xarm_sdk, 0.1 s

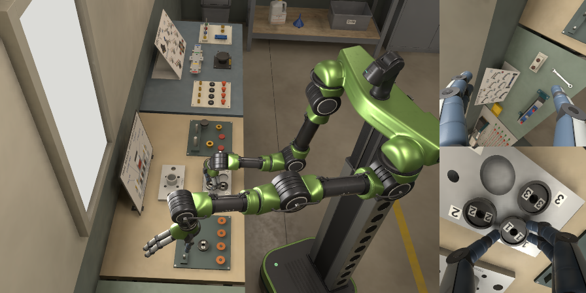R 495 -377 899, 2 3 -100, -22 98 3, 41, tips 0 -29 145, 12 29 147, -12 29 146. L 845 160 1351, 49 -4 -87, -87 -1 -49, 126, tips 0 75 145, 12 -74 147, -12 -74 147. Base. Camera 973 828 2561, -27 -63 -73, -93 35 4
right.set_servo_cartesian([495.4, -376.8, 899.4, 178.3, 1.4, -167.5])
right.set_gripper_position(275)
right.move_thumb(0.0, -28.6, 144.5)
right.move_index(11.5, 29.5, 146.6)
right.move_middle(-11.5, 29.1, 146.0)
left.set_servo_cartesian([845.2, 159.9, 1350.7, -150.5, -2.0, -90.6])
left.set_gripper_position(850)
left.move_thumb(0.0, 75.2, 145.4)
left.move_index(11.5, -74.1, 146.5)
left.move_middle(-11.5, -74.1, 146.5)
base.move(0.0, 0.0, 0.0)

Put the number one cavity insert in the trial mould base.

right.set_servo_cartesian([495.9, -377.0, 899.0, 178.3, 1.3, -167.5])
right.set_gripper_position(176)
right.move_thumb(0.0, -6.5, 137.5)
right.move_index(11.5, 8.4, 140.5)
right.move_middle(-11.5, 8.6, 140.4)
left.set_servo_cartesian([845.3, 159.8, 1351.1, -150.5, -2.0, -90.6])
base.move(0.0, -0.1, 0.0)
